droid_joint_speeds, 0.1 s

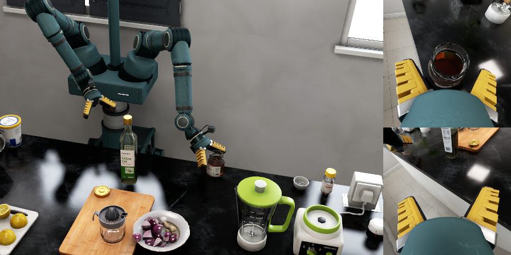R joints -10 46 13 136 -6 -49 149, 472 92 121, 62 62 -47, 70 -71 -1, 87. L joints 25 47 -12 91 54 -36 142, 591 605 59, 38 73 -57, 89 -46 0, 87. Torso joints 175. Camera 2154 764 1245, -82 -14 -55, -20 98 5

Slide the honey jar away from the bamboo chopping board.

[-0.01, 0.00, 0.00, -0.01, 0.01, 0.00, 0.00, 0.01, -0.16, -0.34, 0.05, 0.53, 0.00, -0.22, 0.07, 0.00, 0.000]
